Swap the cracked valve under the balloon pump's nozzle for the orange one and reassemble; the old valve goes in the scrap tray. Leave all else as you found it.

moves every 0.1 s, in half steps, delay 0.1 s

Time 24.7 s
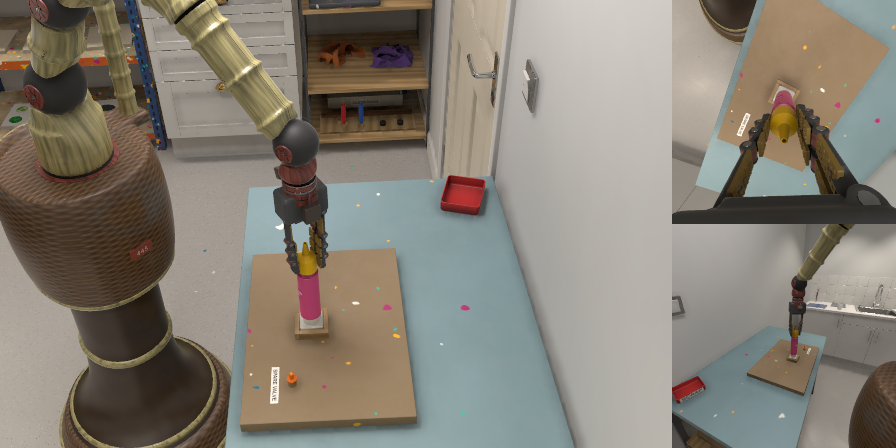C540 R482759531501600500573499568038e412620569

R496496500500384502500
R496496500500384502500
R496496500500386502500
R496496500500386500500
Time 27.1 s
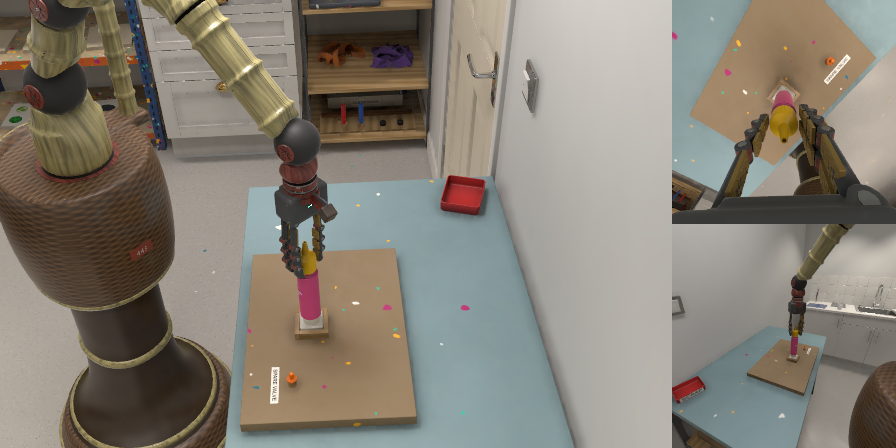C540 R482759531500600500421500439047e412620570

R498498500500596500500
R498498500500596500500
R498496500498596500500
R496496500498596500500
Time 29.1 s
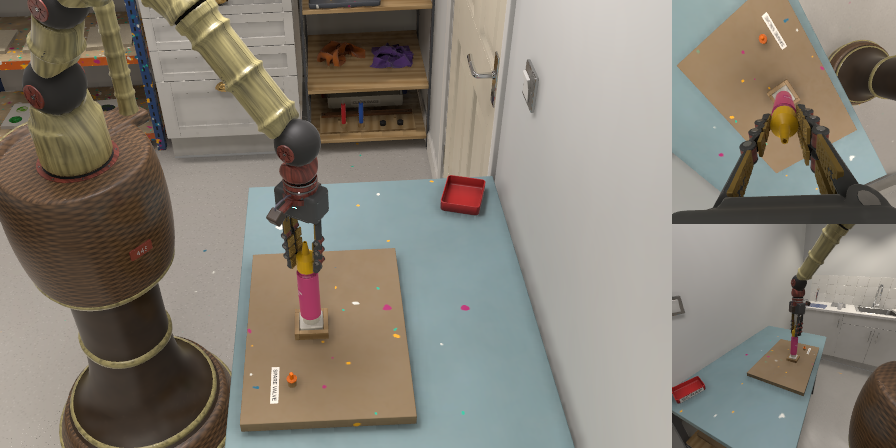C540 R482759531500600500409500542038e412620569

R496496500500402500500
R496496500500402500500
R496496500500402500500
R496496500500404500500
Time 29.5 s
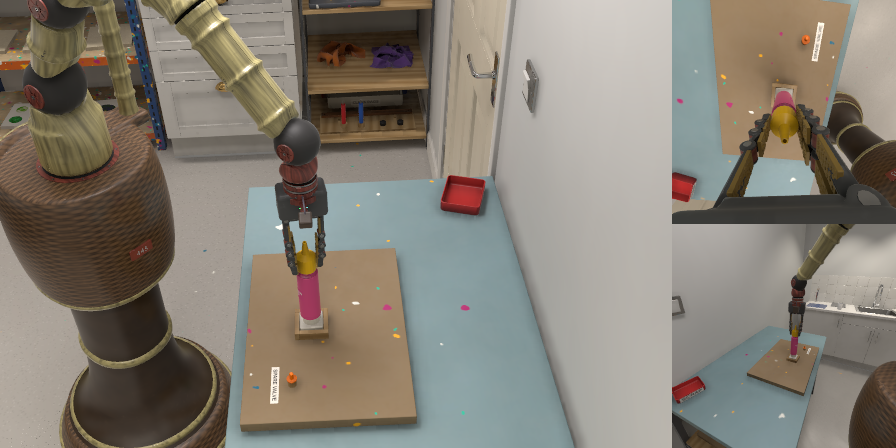C540 R482759531500600500404500473038e412620570

R496496500500410500500
R496490500500442500500
R498482500500476500500
R498478500
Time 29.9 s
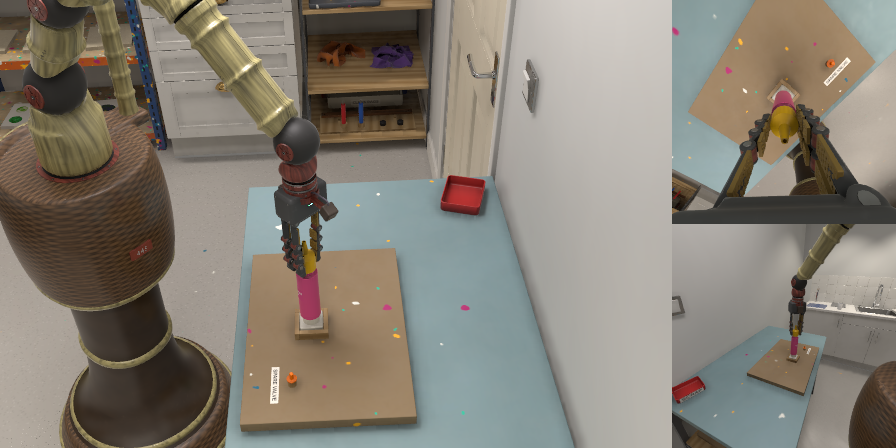C540 R482757531500600500430500428038e412619570

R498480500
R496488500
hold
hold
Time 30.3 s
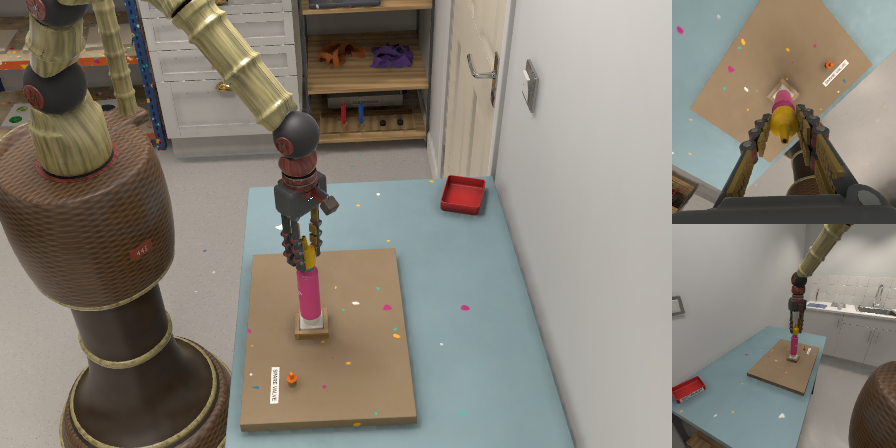C540 R482755531500600500431500428038e411618571

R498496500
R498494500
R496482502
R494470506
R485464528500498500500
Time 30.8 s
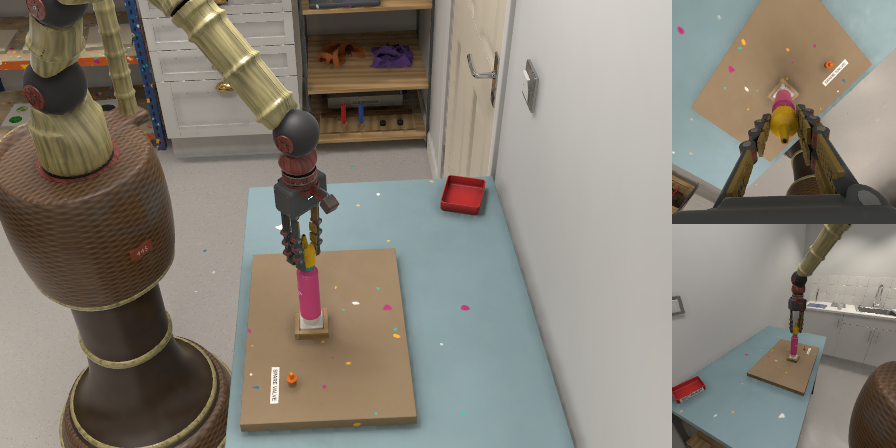C540 R482753531500600499430500428039e410618571

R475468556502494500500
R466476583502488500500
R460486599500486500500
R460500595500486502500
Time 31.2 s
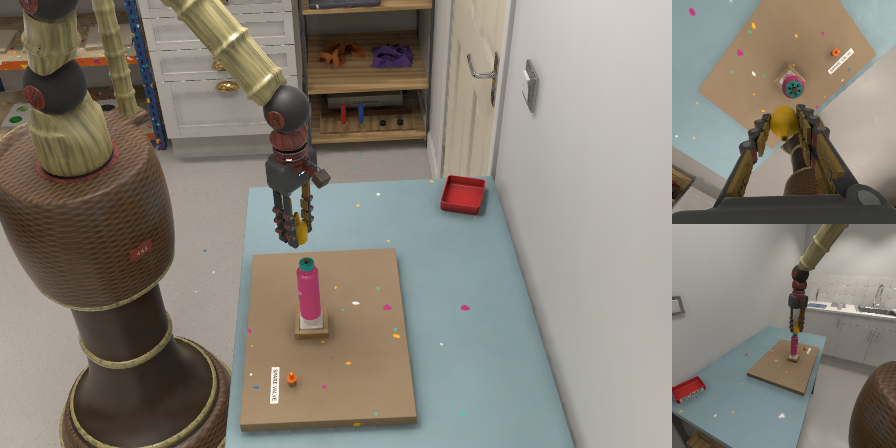C540 R477748544500600500435500424039e405612578

R464510581502488502500
R473524563502488500500
R479536552502490500500
R481552540502494500500
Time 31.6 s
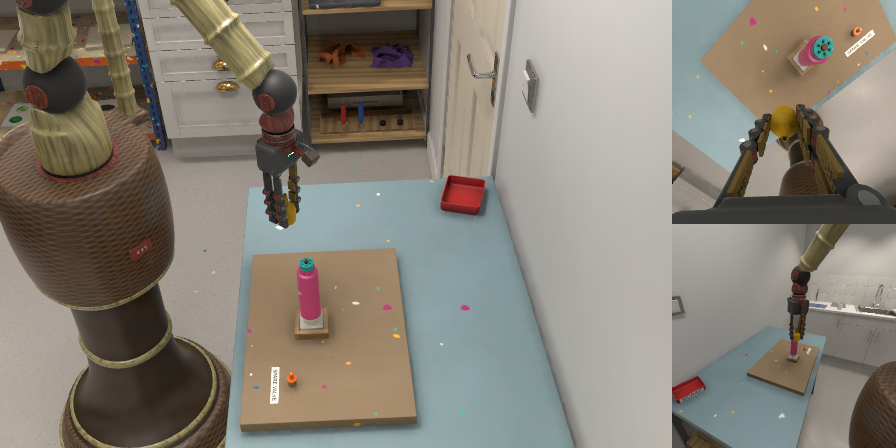C540 R471752561500600499442499419038e400608586

R485566528502496500500
R490584516
R494600506
R496614502
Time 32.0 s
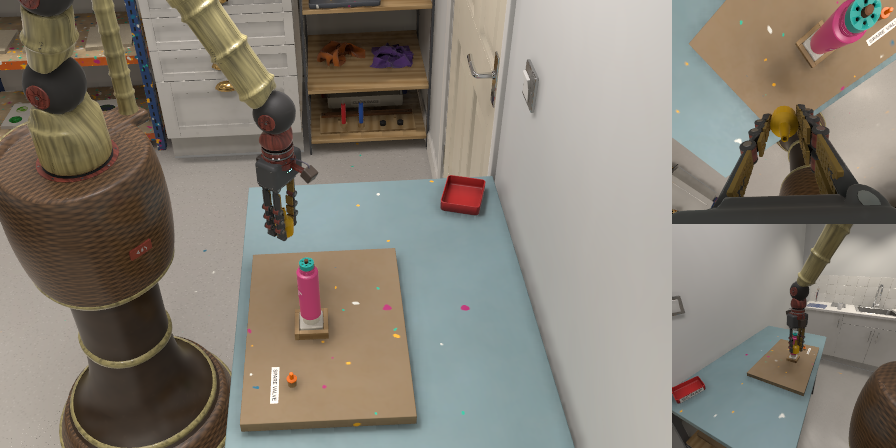C540 R468771566499600500444500417038e410617585

R498622500
R496612500
R496594500
R496568500
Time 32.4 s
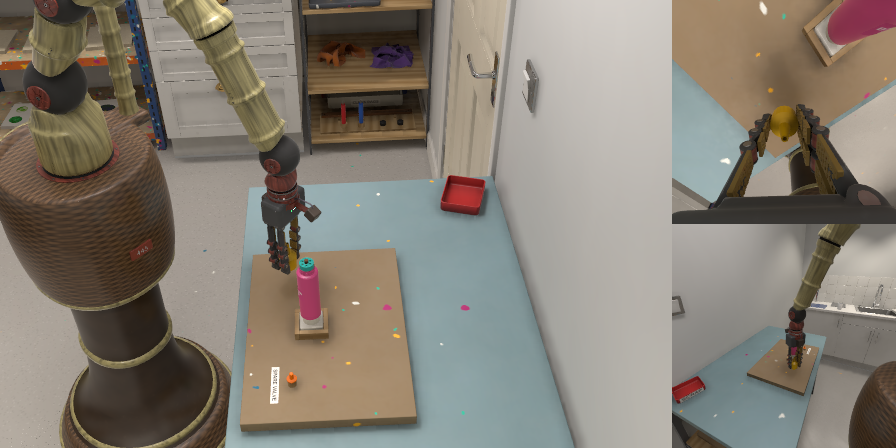C540 R469794566499600500444500417038e423632580

R496548500
R498528498
R498518500500502498516
R498508500
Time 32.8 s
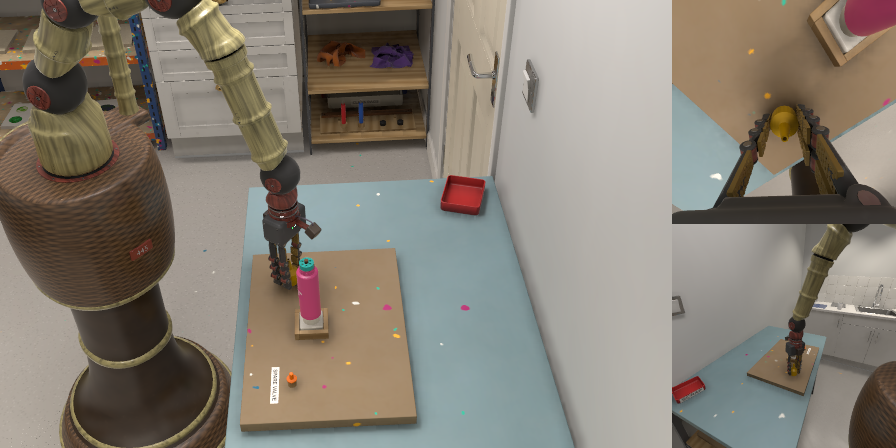C540 R468803566500600500443500417038e427638579

hold
hold
hold
hold
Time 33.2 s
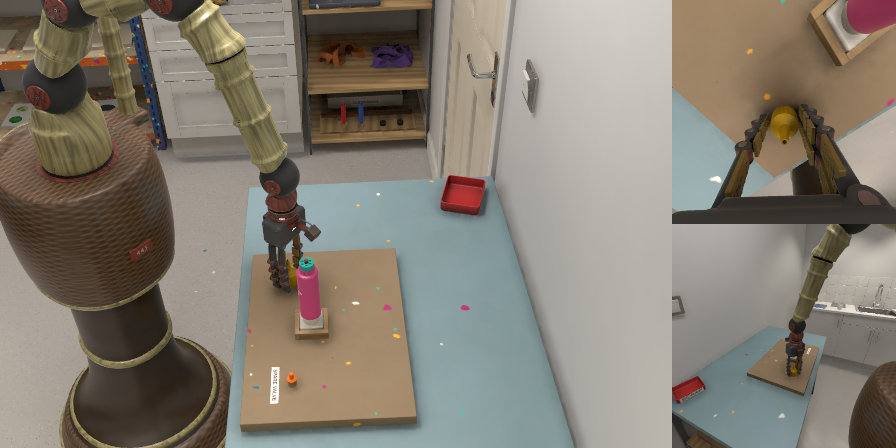C540 R469803566500600500443500418054e427638579

hold
R496496500
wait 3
R498482500
R498464500
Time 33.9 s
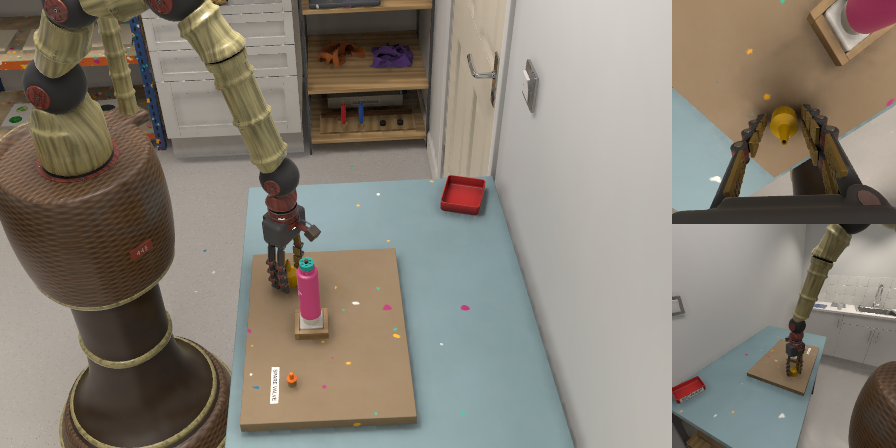C540 R468803566500600500443500418054e426638579

R498434500
R496410500
R498384498
R496372500500500502490
